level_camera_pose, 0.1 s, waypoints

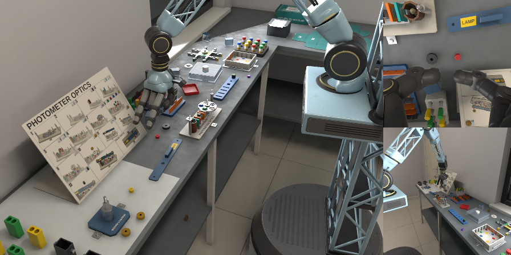R -118 772 1213, 0 100 0, -53 0 -85, 19, tips 0 -22 158, 30 124 157, 0 20 160, -30 123 159. Base. Camera 888, -1 58 82, 100 1 0
R470693553500600500447500415019t500500500i500500500m500500500r500500500 B500500500

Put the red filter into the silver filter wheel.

R465702549501600501458501409019m500500499r500502498 B501500500
